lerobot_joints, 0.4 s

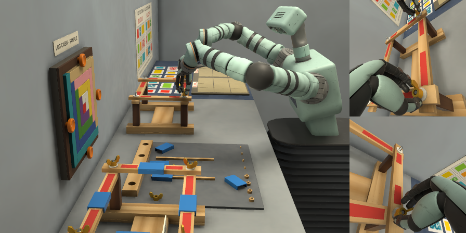R joints 125 59 -87 98 113 -110 130, 603 -147 183, 0 1 -100, 87 -49 0, 22, tips 12 22 105, 18 56 105, 3 57 105. L joints 112 72 -76 93 131 -70 10, 594 153 183, 1 0 -100, -57 82 -1, 22, tips 14 -22 104, 18 -57 106, 4 -56 105. Torso joints 132. Base. Camera 513 1709 625, 7 -94 -33, -100 -8 0
{"right_j1.pos": 125.1, "right_j2.pos": 58.8, "right_j3.pos": -87.4, "right_j4.pos": 98.4, "right_j5.pos": 112.8, "right_j6.pos": -109.9, "right_j7.pos": 130.1, "right_grip.pos": 27, "right_thumb_x.pos": 12.3, "right_thumb_y.pos": 21.9, "right_thumb_z.pos": 104.5, "right_index_x.pos": 17.9, "right_index_y.pos": 56.1, "right_index_z.pos": 105.4, "right_middle_x.pos": 3.4, "right_middle_y.pos": 56.5, "right_middle_z.pos": 105.2, "left_j1.pos": 111.9, "left_j2.pos": 72.0, "left_j3.pos": -76.0, "left_j4.pos": 93.5, "left_j5.pos": 131.1, "left_j6.pos": -70.3, "left_j7.pos": 10.1, "left_grip.pos": 27, "left_thumb_x.pos": 13.8, "left_thumb_y.pos": -22.1, "left_thumb_z.pos": 104.2, "left_index_x.pos": 18.0, "left_index_y.pos": -57.1, "left_index_z.pos": 105.8, "left_middle_x.pos": 3.8, "left_middle_y.pos": -56.4, "left_middle_z.pos": 105.0, "t1.pos": 131.7, "forward.pos": 0.0, "left.pos": 0.0, "turn_left.pos": 0.0}

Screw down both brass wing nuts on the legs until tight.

{"right_j1.pos": 139.7, "right_j2.pos": 42.9, "right_j3.pos": -112.2, "right_j4.pos": 80.2, "right_j5.pos": 141.9, "right_j6.pos": -121.2, "right_j7.pos": 169.5, "right_grip.pos": 25, "right_thumb_x.pos": 14.3, "right_thumb_y.pos": 23.9, "right_thumb_z.pos": 104.5, "right_index_x.pos": 17.9, "right_index_y.pos": 56.9, "right_index_z.pos": 105.4, "right_middle_x.pos": 3.3, "right_middle_y.pos": 55.8, "right_middle_z.pos": 104.9, "left_j1.pos": 107.1, "left_j2.pos": 60.3, "left_j3.pos": -67.0, "left_j4.pos": 72.3, "left_j5.pos": 159.4, "left_j6.pos": -100.6, "left_j7.pos": -34.2, "left_grip.pos": 25, "left_thumb_x.pos": 11.4, "left_thumb_y.pos": -22.3, "left_thumb_z.pos": 104.3, "left_index_x.pos": 17.0, "left_index_y.pos": -55.1, "left_index_z.pos": 104.8, "left_middle_x.pos": 3.8, "left_middle_y.pos": -56.5, "left_middle_z.pos": 104.9, "t1.pos": 132.3, "forward.pos": -0.1, "left.pos": 0.2, "turn_left.pos": 0.0}
